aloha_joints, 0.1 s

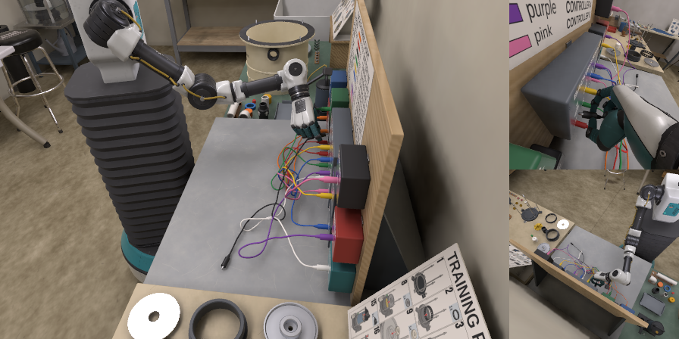R joints 42 3 57 -41 -90 116, 602 -387 925, 38 -16 -91, -38 -93 1, 2, tips 18 34 107, 24 56 110, 7 45 63, -10 44 56, -22 42 50. Torso joints 379. Base. Camera 300 -1280 1583, 8 76 -64, 99 -15 -5
[0.736, 0.048, 0.996, -0.721, -1.573, 2.017, 0.02, 0.018, 0.034, 0.107, 0.024, 0.056, 0.110, 0.007, 0.045, 0.063, -0.010, 0.044, 0.056, -0.022, 0.042, 0.050, 0.379, 0.000, 0.000, 0.000]

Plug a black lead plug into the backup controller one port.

[0.735, 0.049, 0.995, -0.719, -1.572, 2.018, 0.00, 0.020, 0.045, 0.101, 0.021, 0.043, 0.102, 0.007, 0.045, 0.063, -0.010, 0.044, 0.056, -0.022, 0.042, 0.050, 0.379, 0.000, 0.000, 0.000]
